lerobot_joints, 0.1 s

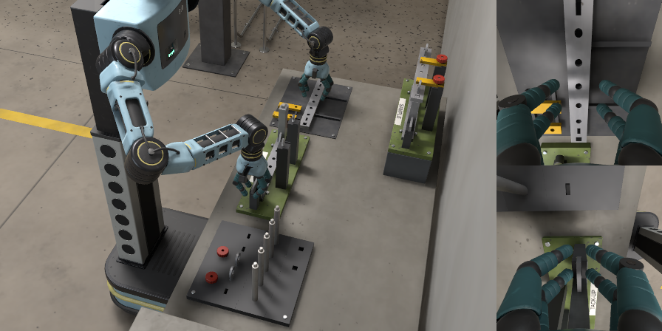R joints 47 50 -70 110 -120 84 56, 415 -192 93, 2 1 -100, -100 0 -2, 15, tips 19 -16 131, 19 16 131, -19 16 131, -19 -16 131. L joints 55 62 -80 83 -104 67 22, 467 386 50, 0 0 -100, 100 -1 0, 50, tips 18 33 131, 19 -33 131, -19 -33 131, -19 33 131. Torso joints 809. Base. Camera 779 -1359 1319, -23 70 -68, 95 31 0
{"right_j1.pos": 46.8, "right_j2.pos": 50.4, "right_j3.pos": -70.3, "right_j4.pos": 109.8, "right_j5.pos": -120.5, "right_j6.pos": 83.9, "right_j7.pos": 56.2, "right_grip.pos": 14, "right_thumb_x.pos": 18.8, "right_thumb_y.pos": -15.6, "right_thumb_z.pos": 131.2, "right_index_x.pos": 18.6, "right_index_y.pos": 16.0, "right_index_z.pos": 131.1, "right_middle_x.pos": -18.6, "right_middle_y.pos": 16.4, "right_middle_z.pos": 131.1, "right_ring_x.pos": -18.6, "right_ring_y.pos": -16.4, "right_ring_z.pos": 130.9, "left_j1.pos": 55.1, "left_j2.pos": 62.2, "left_j3.pos": -80.5, "left_j4.pos": 83.0, "left_j5.pos": -103.9, "left_j6.pos": 66.7, "left_j7.pos": 21.8, "left_grip.pos": 44, "left_thumb_x.pos": 18.1, "left_thumb_y.pos": 33.1, "left_thumb_z.pos": 130.9, "left_index_x.pos": 18.6, "left_index_y.pos": -32.7, "left_index_z.pos": 130.7, "left_middle_x.pos": -18.6, "left_middle_y.pos": -32.6, "left_middle_z.pos": 131.2, "left_ring_x.pos": -18.6, "left_ring_y.pos": 32.7, "left_ring_z.pos": 131.1, "t1.pos": 809.2, "forward.pos": 0.0, "left.pos": 0.0, "turn_left.pos": 0.0}

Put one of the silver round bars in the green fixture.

{"right_j1.pos": 47.3, "right_j2.pos": 50.9, "right_j3.pos": -69.8, "right_j4.pos": 110.0, "right_j5.pos": -119.7, "right_j6.pos": 84.4, "right_j7.pos": 55.8, "right_grip.pos": 14, "right_thumb_x.pos": 18.9, "right_thumb_y.pos": -15.4, "right_thumb_z.pos": 131.3, "right_index_x.pos": 18.6, "right_index_y.pos": 15.3, "right_index_z.pos": 131.3, "right_middle_x.pos": -18.6, "right_middle_y.pos": 16.9, "right_middle_z.pos": 131.2, "right_ring_x.pos": -18.6, "right_ring_y.pos": -17.0, "right_ring_z.pos": 131.3, "left_j1.pos": 55.1, "left_j2.pos": 62.2, "left_j3.pos": -80.5, "left_j4.pos": 83.0, "left_j5.pos": -103.9, "left_j6.pos": 66.7, "left_j7.pos": 21.8, "left_grip.pos": 45, "left_thumb_x.pos": 18.1, "left_thumb_y.pos": 33.3, "left_thumb_z.pos": 130.9, "left_index_x.pos": 18.6, "left_index_y.pos": -33.1, "left_index_z.pos": 130.8, "left_middle_x.pos": -18.6, "left_middle_y.pos": -33.4, "left_middle_z.pos": 131.2, "left_ring_x.pos": -18.6, "left_ring_y.pos": 33.5, "left_ring_z.pos": 131.0, "t1.pos": 809.2, "forward.pos": -0.1, "left.pos": 0.2, "turn_left.pos": 0.0}
